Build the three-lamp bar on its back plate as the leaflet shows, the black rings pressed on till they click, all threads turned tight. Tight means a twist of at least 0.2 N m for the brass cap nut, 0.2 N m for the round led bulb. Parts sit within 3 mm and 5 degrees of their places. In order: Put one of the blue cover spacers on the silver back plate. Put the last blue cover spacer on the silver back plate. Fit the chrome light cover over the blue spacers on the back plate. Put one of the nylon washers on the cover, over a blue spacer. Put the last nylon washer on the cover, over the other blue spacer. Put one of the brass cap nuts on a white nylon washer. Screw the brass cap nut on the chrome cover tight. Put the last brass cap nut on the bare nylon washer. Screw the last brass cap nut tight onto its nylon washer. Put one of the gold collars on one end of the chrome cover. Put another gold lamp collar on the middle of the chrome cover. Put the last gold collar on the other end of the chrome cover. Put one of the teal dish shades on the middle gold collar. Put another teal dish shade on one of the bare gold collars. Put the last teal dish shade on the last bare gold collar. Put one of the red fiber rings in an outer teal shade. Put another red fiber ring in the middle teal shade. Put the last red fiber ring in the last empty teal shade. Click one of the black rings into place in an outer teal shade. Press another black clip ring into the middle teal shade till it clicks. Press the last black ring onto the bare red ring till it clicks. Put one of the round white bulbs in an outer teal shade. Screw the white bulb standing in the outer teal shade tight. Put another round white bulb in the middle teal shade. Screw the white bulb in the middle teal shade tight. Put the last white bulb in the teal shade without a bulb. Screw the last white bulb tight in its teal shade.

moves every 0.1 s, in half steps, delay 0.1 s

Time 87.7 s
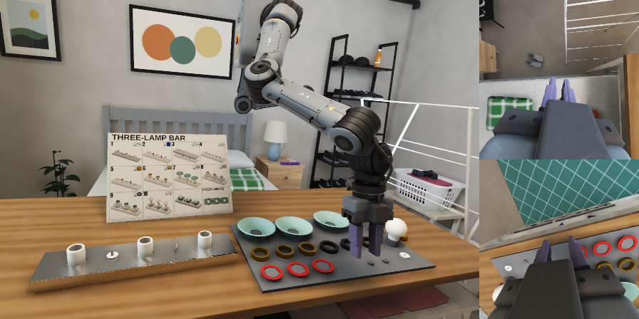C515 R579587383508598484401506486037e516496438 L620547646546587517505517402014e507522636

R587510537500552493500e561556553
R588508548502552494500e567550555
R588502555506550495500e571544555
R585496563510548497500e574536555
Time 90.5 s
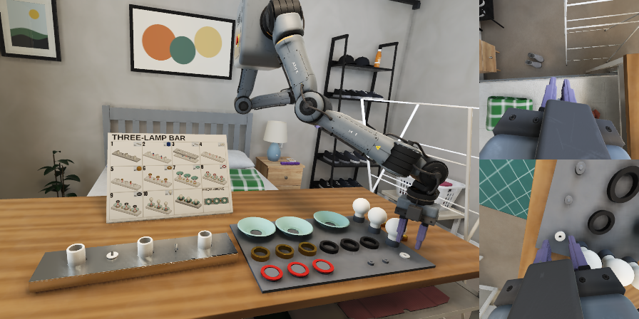C515 R628599420500600500428500570037e559512465 L620547646546587517505517402014e507522636

hold
hold
R500512500
R499526502
R499536502
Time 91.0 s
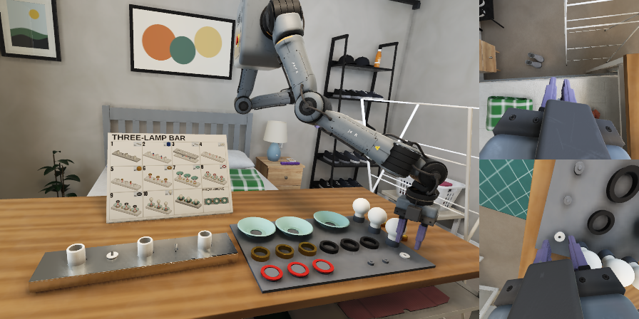C515 R628601420500600500429500570037e559512465 L620547646546587517505517402014e507522636

R499542502
R500534500
R498522499
R501512498
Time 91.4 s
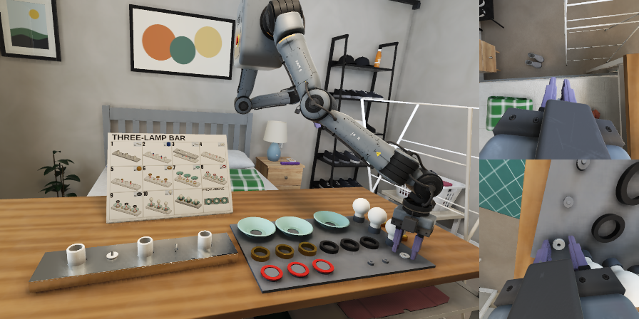C515 R627609420500600500429500570037e563510463 L620547646546587517505517402014e507522636

hold
R500500500
hold
hold
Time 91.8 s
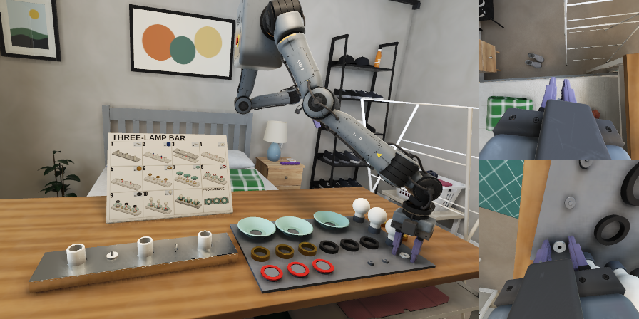C515 R628610420500600500429500570037e564509463 L620547646546587517505517402014e507522636

hold
R500500500500500500484
hold
hold
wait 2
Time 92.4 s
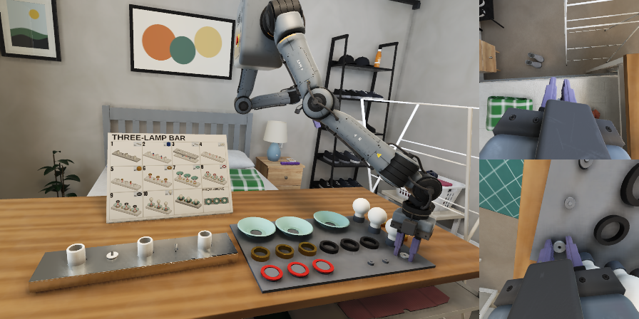C515 R627610420500600500429500570024e564509463 L620547646546587517505517402014e507522636

hold
R500492500
R500480500500500500496
R499460502
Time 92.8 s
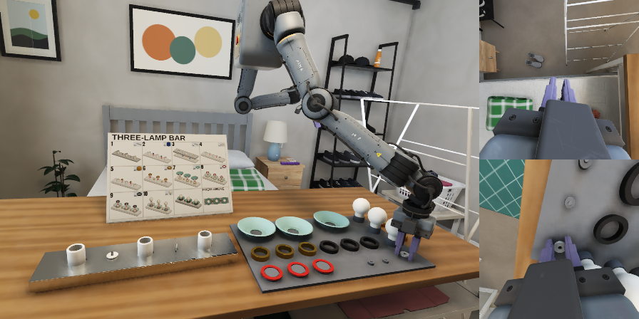C515 R628609420500600500429500570024e563510463 L620547646546587517505517402014e507522636

R502434501e470516511
R490428497
R471438492
R451456490502502501500
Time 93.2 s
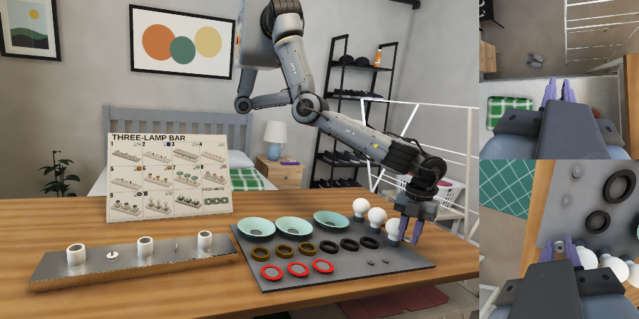C515 R626595420501600500429501570024e557513466 L620547646546587517505517402014e507522636

R439472486502504501500
R422484482500506500500
R403492478500506500500
R387498476500506503500e448516525
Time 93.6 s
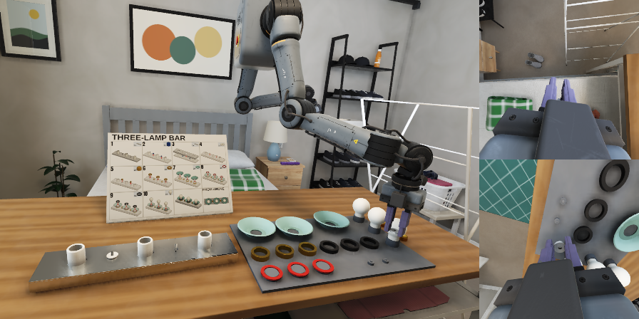C515 R611589416501600500431501573024e549518472 L620547646546587517505517402014e507522636

R383502475500508503500e449512523
R383502475500508500500e455512525
R383504481500508500500e460510525
R382504480500508500500e462506522
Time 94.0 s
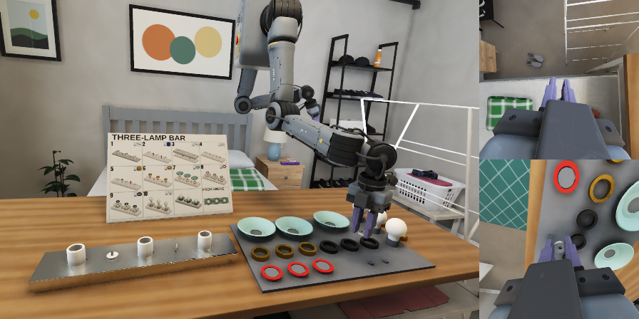C515 R585590411501600500435501576024e538521478 L620548646546587517505517402014e507522635

R383502481500506500500
R382502483500508503500
R383504485500508503500
R382502487500508500500
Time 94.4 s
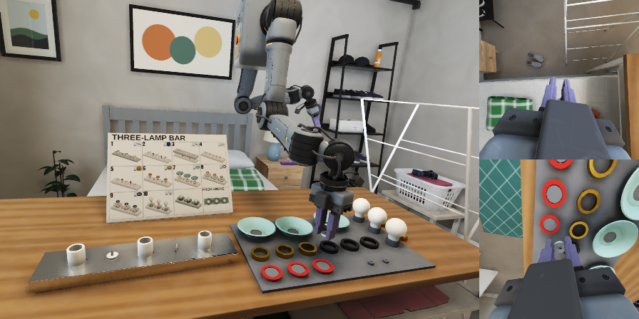C515 R559590407500600500440500580024e530523482 L620547646546587517505517402014e507522636

R380502489500506500500e466498500
R380504489500506500500e459494493
R380502489502508501500e457492492
R383502493502508501500e457492492
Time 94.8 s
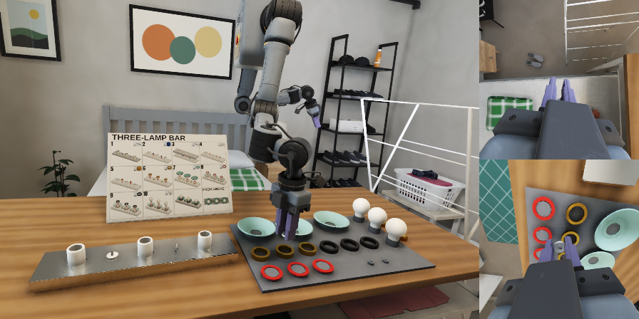C515 R532591405501600500444500583024e522522483 L620547646546587517505517402014e507522635

R381502494499508502500e450490491
R380502493499508502500e445486491
R380502496500508500500e444482489
R382502497500508500500
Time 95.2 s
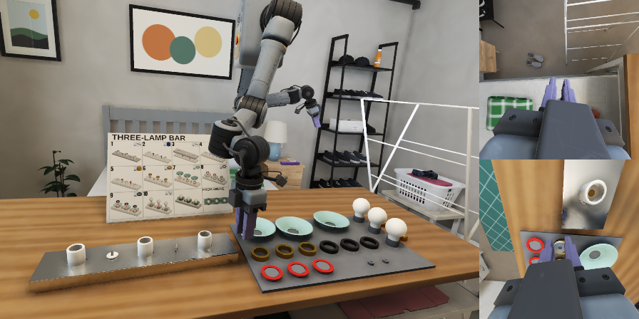C515 R506591403500600500449500586024e512520481 L620547646546587517505517402014e507523635

R381502499500506500500
R381504501500506500500
R383506503499508502500
R397512503499508502500
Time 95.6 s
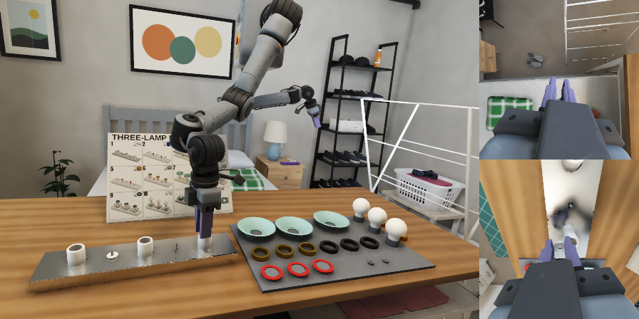C515 R483592403501600500453500588024e498514478 L620547646546587517505517402014e507523635

R420520502
R450526501500502500500
R479528502
R496522502
